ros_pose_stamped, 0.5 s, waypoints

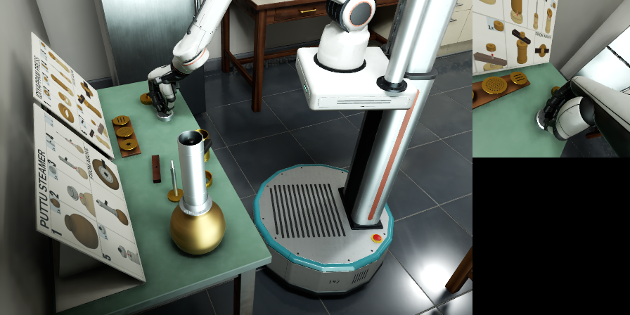R 651 24 839, 3 -4 -100, 67 -74 5, 11, tips 21 50 176, 34 83 178, 8 82 177, -14 57 89, -30 56 80. Base. Camera 457 1158 1598, -4 -75 -66, -100 4 1
pose: {position: {x: 0.6512, y: 0.0244, z: 0.8393}, orientation: {x: 0.933, y: 0.359, z: 0.006, w: 0.022}}
gripper: {position: 0.0106}
thumb: {thumb_x: 0.0214, thumb_y: 0.0502, thumb_z: 0.1757}
index: {index_x: 0.0337, index_y: 0.0826, index_z: 0.1780}
middle: {middle_x: 0.0084, middle_y: 0.0817, middle_z: 0.1771}
ring: {ring_x: -0.0136, ring_y: 0.0571, ring_z: 0.0893}
little: {little_x: -0.0297, little_y: 0.0564, little_z: 0.0800}
base: {forward: 0.0000, left: 0.0000, turn_left: 0.000}

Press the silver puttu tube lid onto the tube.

pose: {position: {x: 0.6494, y: 0.0317, z: 0.8635}, orientation: {x: 0.933, y: 0.359, z: 0.007, w: 0.022}}
gripper: {position: 0.0000}
thumb: {thumb_x: 0.0245, thumb_y: 0.0768, thumb_z: 0.1658}
index: {index_x: 0.0305, index_y: 0.0665, index_z: 0.1722}
middle: {middle_x: 0.0079, middle_y: 0.0687, middle_z: 0.1711}
ring: {ring_x: -0.0146, ring_y: 0.0585, ring_z: 0.0818}
little: {little_x: -0.0299, little_y: 0.0584, little_z: 0.0742}
base: {forward: 0.0003, left: -0.0001, turn_left: 0.000}
